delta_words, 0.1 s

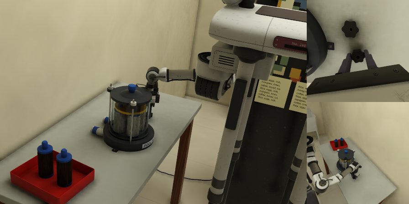R 57 850 1612, 0 100 1, 3 -1 100, 38. Base. Camera 880, 4 43 90, 100 -9 0

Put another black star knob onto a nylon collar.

R left 1 up 40 near 1 tipaway 0 close 37
